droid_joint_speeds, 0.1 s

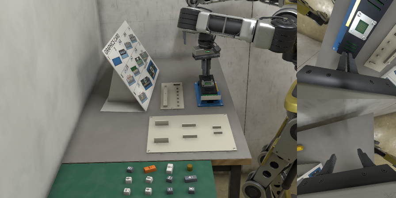R joints 93 32 -97 67 -85 86 -83, 560 -214 122, 0 0 -100, -88 -48 0, 67. L joints 99 12 -113 98 -83 68 -146, 396 3 65, 0 0 -100, 75 66 0, 7. Torso joints 435. Base. Camera -186 1391 722, 48 -75 -46, -86 -51 -7

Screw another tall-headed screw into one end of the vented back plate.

[0.00, 0.00, 0.00, 0.00, 0.00, 0.00, 0.00, 0.39, 0.00, -0.01, 0.00, 0.00, -0.01, 0.01, -0.03, 1.00, 0.000, 0.000, 0.000, 0.00]
